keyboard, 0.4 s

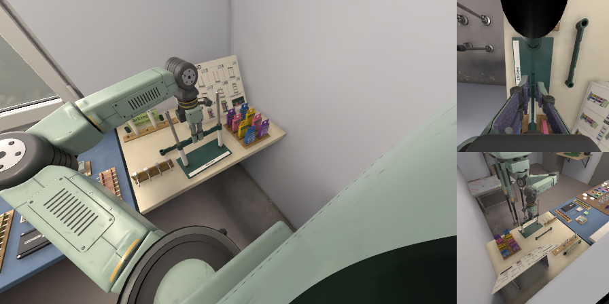R -130 435 438, 0 100 0, -61 0 80, 14. Base. Camera 591, 0 77 63, 100 0 0

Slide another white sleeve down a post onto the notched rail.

> r5 z6
